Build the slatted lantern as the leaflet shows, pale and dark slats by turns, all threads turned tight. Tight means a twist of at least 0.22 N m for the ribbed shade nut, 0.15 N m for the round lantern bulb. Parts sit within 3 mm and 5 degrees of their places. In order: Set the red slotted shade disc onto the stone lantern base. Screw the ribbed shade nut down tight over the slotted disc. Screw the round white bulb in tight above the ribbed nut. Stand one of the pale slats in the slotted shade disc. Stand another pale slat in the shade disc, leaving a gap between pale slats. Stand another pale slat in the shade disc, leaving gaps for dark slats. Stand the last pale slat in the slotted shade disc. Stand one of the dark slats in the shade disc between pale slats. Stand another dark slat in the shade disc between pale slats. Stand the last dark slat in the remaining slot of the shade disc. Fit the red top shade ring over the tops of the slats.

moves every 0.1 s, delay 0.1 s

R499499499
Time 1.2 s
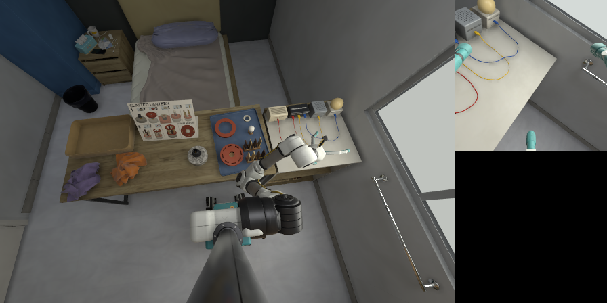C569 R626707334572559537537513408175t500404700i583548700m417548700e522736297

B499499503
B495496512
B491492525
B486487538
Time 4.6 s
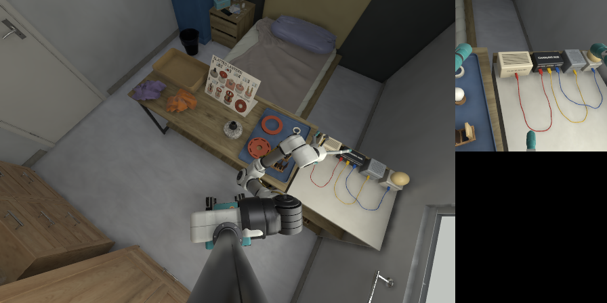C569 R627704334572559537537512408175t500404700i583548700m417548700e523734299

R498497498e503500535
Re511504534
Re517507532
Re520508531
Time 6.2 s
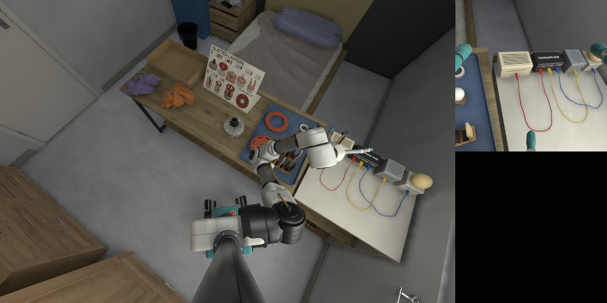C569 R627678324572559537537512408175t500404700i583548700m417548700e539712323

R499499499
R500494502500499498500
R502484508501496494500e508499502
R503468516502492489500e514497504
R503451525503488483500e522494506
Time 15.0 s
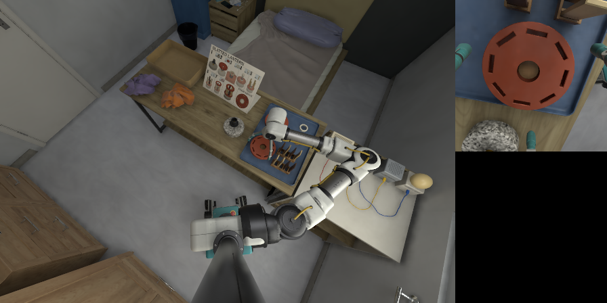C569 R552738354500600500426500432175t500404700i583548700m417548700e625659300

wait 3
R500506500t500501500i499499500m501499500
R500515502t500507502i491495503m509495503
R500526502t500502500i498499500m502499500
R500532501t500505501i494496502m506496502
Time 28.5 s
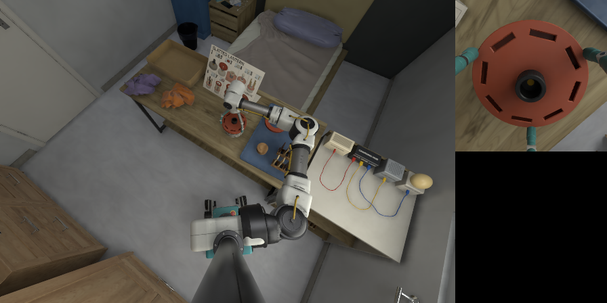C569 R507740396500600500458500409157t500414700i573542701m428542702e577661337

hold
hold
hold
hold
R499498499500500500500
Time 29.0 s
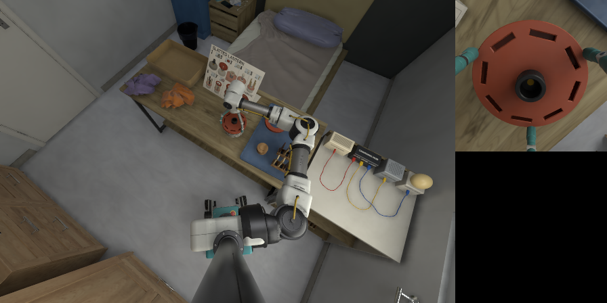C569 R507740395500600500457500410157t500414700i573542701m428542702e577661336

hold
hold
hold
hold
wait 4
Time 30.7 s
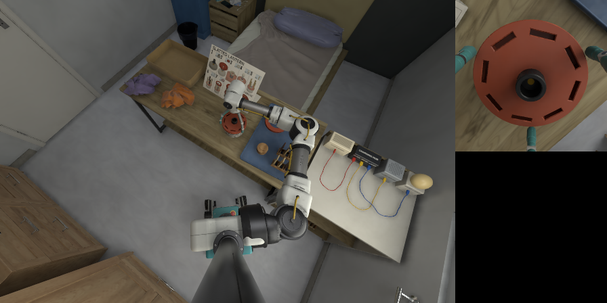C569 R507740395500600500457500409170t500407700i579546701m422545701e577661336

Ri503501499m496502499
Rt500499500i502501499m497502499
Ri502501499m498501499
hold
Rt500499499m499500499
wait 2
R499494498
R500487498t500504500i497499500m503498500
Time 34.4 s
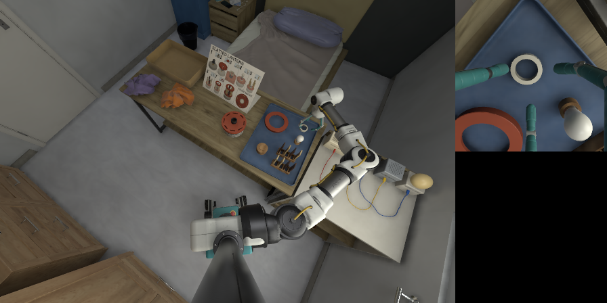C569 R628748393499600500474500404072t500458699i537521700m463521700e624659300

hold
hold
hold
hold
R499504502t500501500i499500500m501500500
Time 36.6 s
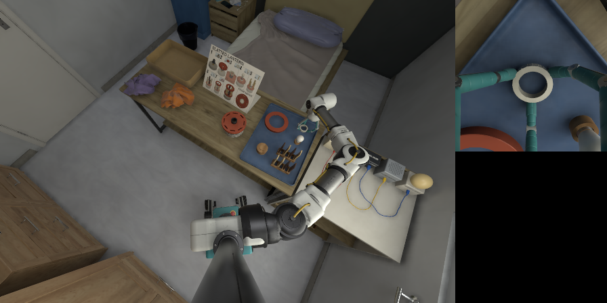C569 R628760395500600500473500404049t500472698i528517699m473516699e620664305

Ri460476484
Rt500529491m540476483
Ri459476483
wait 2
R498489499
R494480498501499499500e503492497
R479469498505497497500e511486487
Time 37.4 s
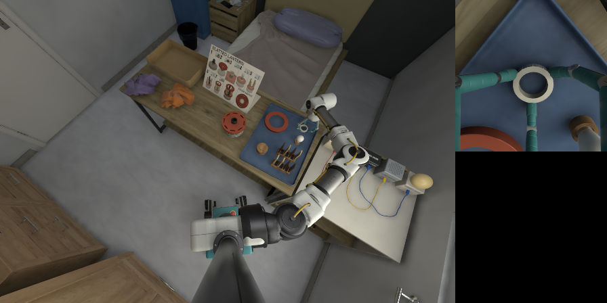C569 R628759395500600500473500404049t500472698i528517699m473516699e621663304

R462465496509495495500
R449468496514492493500
R443475495517490492500
R441482495518488492500
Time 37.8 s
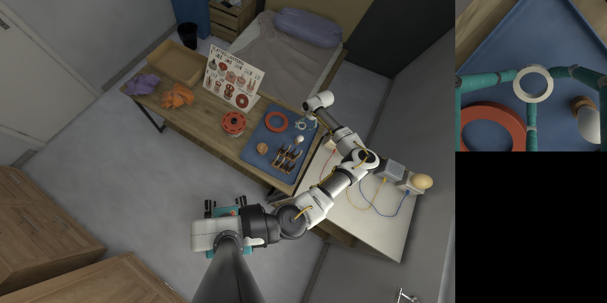C569 R617749395506599511480512403049t500472698i528517699m473516699e627659296

R440485495519487492500t500528491i459477483
R438485495518487493500
R437485496517486494500
R434484497513486495500e499501502
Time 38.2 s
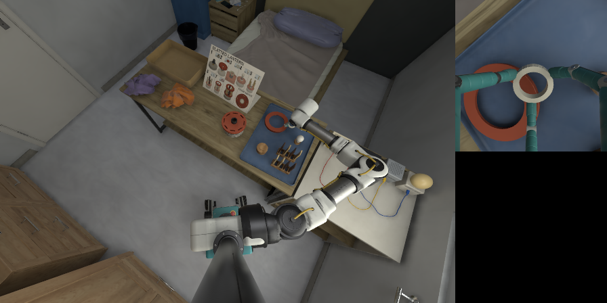C569 R598744396512594533496534406049t500472698i528517699m473516699e630660290

R433484498508485497500
R432482499504485498500
R432482499501485499500m541477483
R432482499500485500500
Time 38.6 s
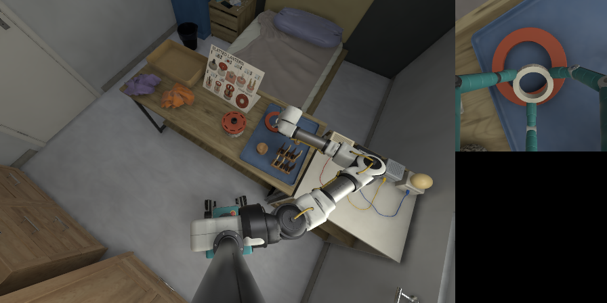C569 R576739396509589544513543410049t500472698i528517699m473516699e627660296

R432482499500485500500
R432482500498485500500e477494532
R433482500495485499500
R435481502490486499500
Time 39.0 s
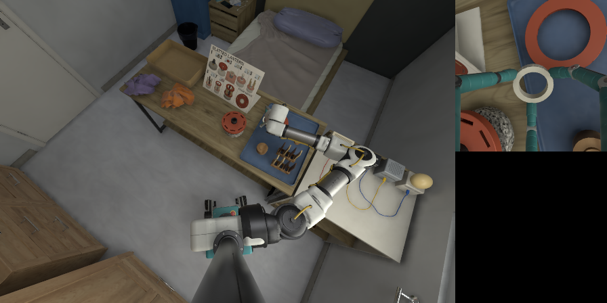C569 R553733396502590544528542414049t500472698i528517699m473516699e619659307

R438482502485486499500
R440482503481487499500
R441483503479487498500
R441484503479487497500t500528492i458477483m542478483
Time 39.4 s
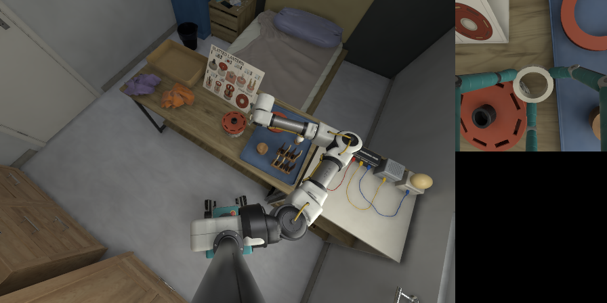C569 R533728396498596528543527413049t500472698i528517699m473516699e605654322

R441486504480488497500
R442495503482490497500e434490536
R447504502486493498500
R462512500492496498500
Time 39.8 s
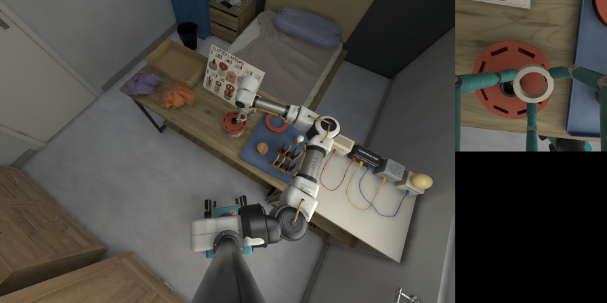C569 R516725396498600508553507416049t500472698i528517699m473517699e588651332

R479514499496498499500
R493511499
hold
R500501499501500500500
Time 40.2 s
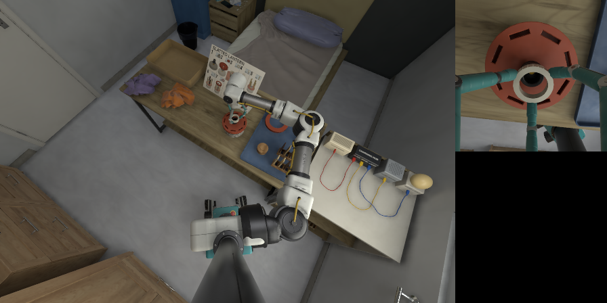C569 R507730395500600500557500418049t500472698i528517699m473517699e578652336

hold
hold
hold
R499500500
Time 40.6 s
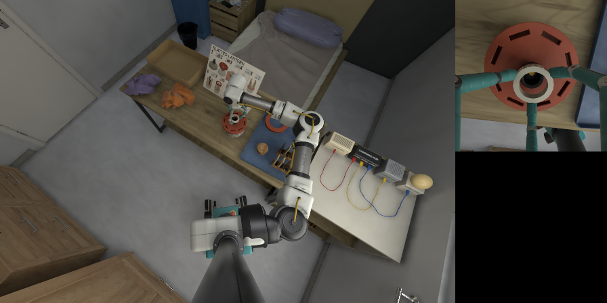C569 R507730395500600500557500418049t500472698i528517699m473517699e578653336

R499502500
R499504501
R499505501t500527492i457478483m542477482
R499506501
R499506500
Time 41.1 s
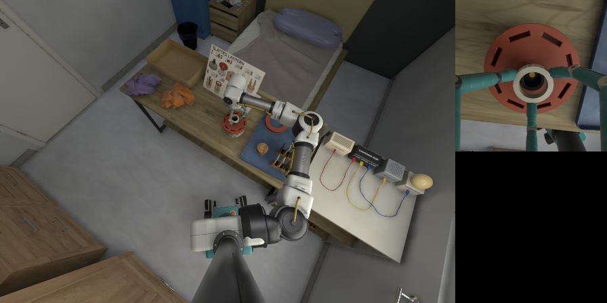C569 R507731396500600500557500418049t500472698i528517699m473517699e578653336

R499506499
R499506499
R499506498
R499507499
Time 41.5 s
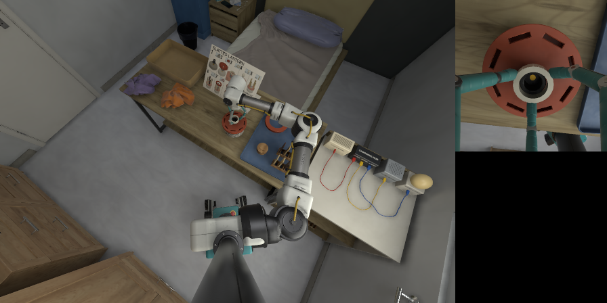C569 R507734396500600500557500418049t500472698i528518699m473516699e577655336

R499506499
R499506499
R499506499
Rm542479483
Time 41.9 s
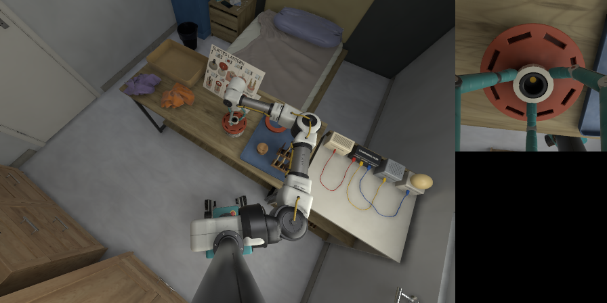C569 R507737396500600500557500418049t500472698i527518699m473516699e577656337

hold
hold
R500503499500522500500
R501503499500544500500e502502499
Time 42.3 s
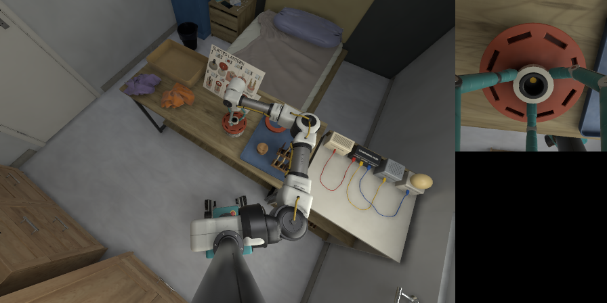C569 R507737397500600500556500417049t500473698i527518699m473517699e577656337

R502503500500561500500t500526493i458478483
R502503499500567500500
R502503499500569500500e504502498
R502503498501569500500
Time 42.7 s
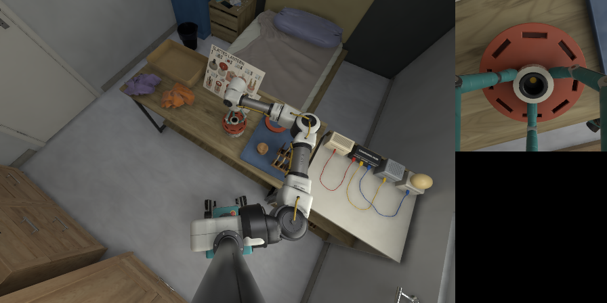C569 R508737397500600500495500400049t500472698i528517699m474517699e577657337

R502503498500569500500
R502503497500569500500e503503499
R502503497500569500500i458479483m542478482
R502503496500569499500
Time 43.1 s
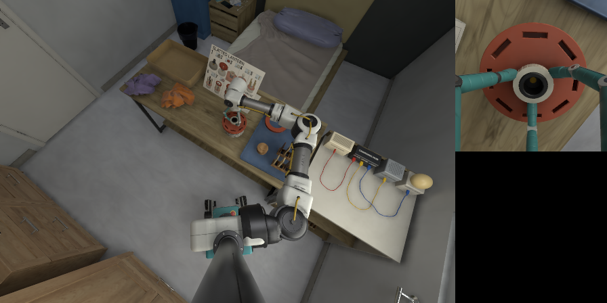C569 R508737397499600500426500433049t500472698i528517699m473517699e578657336

R501503496500569499500e503502498
R501503495500570500500e501502500
R500503495500570500500e501502500
R499503495500569500500e502503499
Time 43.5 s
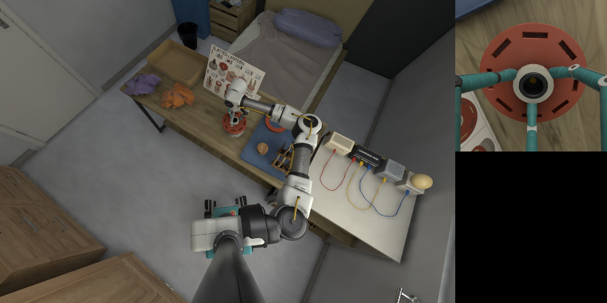C569 R509737396500600501400500505049t500473698i528517699m473517699e579657336

R499503495499569500500e500504500
R498503496499569500500e499504500
R498503496499569500500e499504500
R497503496500569500500e498504501
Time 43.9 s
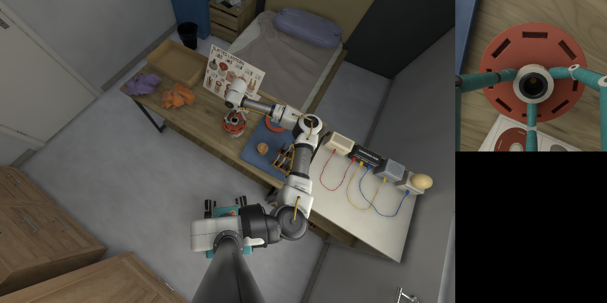C569 R508737395499600501433499574049t500473698i528518699m473517699e579658336

R497503496500569500500e498504501
R497503497500569500500e498504501
R496503498499569500500
R496503498499569500500
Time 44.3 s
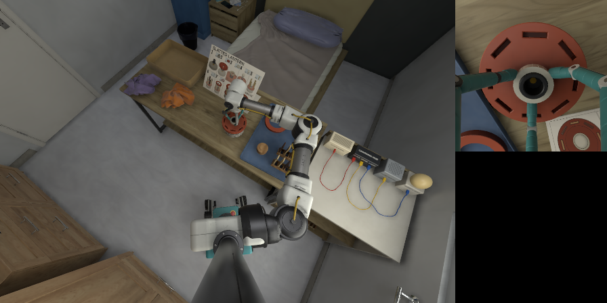C569 R508737395500600501505499600049t500473698i528518699m473517699e579658336

R496503499499569500500i457480483m542479483e496505501
R497503499500569500500e497503501
R497503500500569500500
R498503500500569500500
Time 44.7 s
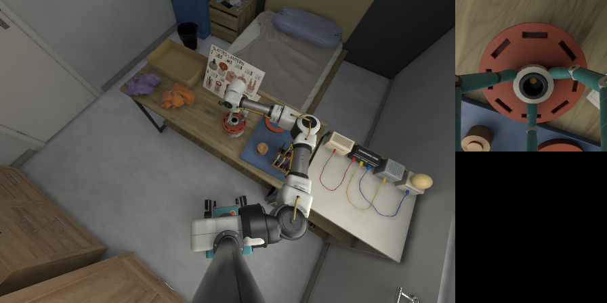C569 R507737395500600500574500567049t500473698i527518699m473517699e578659337

R498503501500570500500e497505501
R498503501500566500500t500519495i467484489m533484488
R499503500500548500500t500507499i489494498m511494498
Rt500499500i501500500m500500501
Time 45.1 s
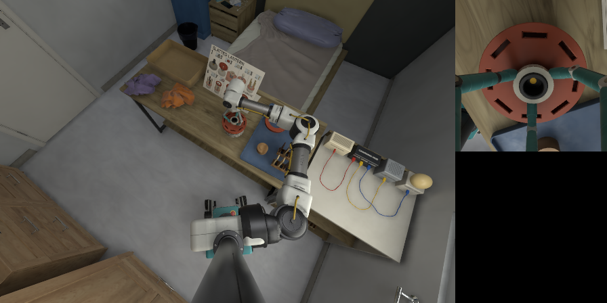C569 R507737396501600500600499497049t500473698i528518699m473517699e577660337

Rt500499500i501501500m499500500
Rt500498500i501501500m499501500
Rt500498500i501501500m499501500
Rt500493500i504502500m496503500
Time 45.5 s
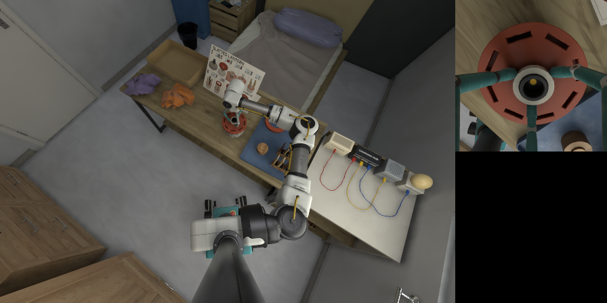C569 R507738396500600500599500483054t500470698i530519699m471518699e577660336

Rt500492500i505502500m494503500
R499499499t500494501i504501501m493503501
Ri501499501m494501501
Rt500499501
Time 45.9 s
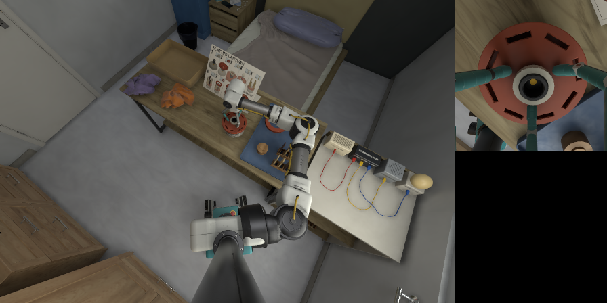C569 R507738396500600500599500483068t500461699i535521700m464521700e577660336

hold
Ri499498500m498500500
hold
Rm499500500
hold
Rm501500500
R499498499
R499495499
R499494499500488500500m502499500
R499494498500466500500m502499500e502496499
R500496497500445500500i500501500m502499500e503496499
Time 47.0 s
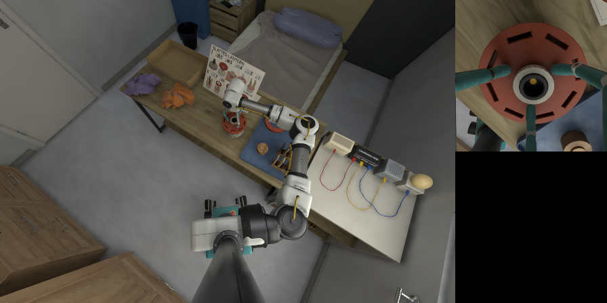C569 R507737396500600500599500489067t500461700i534519700m464520700e577660336

R500498497500433500500e503496499
R500498497500429500500
R500498498500428500500
R501498498500428500500e501499500
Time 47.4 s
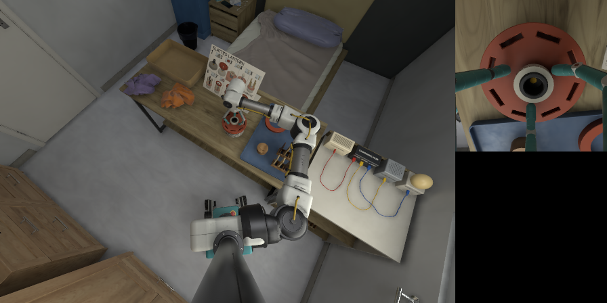C569 R507737395500600500581500559066t500461700i534520700m465520700e578658336

R501499499500428500500
R501498499500428500500
R500499499500428500500e499499501
R500498499500427500500
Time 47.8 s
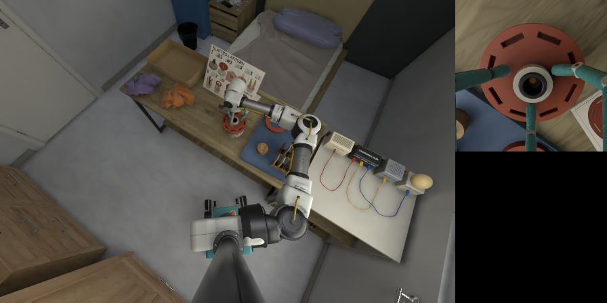C569 R507737395500600500511500599066t500461700i534520700m465520700e579658336

R500499500500427499500
R500498500500427499500e498499501
R500499500500428499500
R499499499500428500500
